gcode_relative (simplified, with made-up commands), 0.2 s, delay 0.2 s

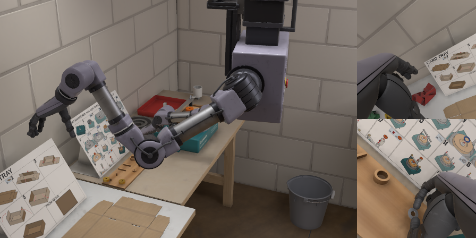R 572 -405 28, 0 0 -100, 100 -4 0, 6, tips 15 30 109, 22 58 110, 5 44 66, -12 41 58, -27 38 53. L 593 425 528, 0 0 -100, -100 0 0, 96, tips 15 12 123, 26 -105 124, 5 -106 125, -16 -106 122, -40 -102 103. Base. Camera -103 1630 1202, 22 -88 -43, -97 -24 -1

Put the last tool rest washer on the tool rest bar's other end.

T1 G91 G1 X-15.0 Y-9.7 Z38.0 A0.3 B0.0 C4.0 S0.0
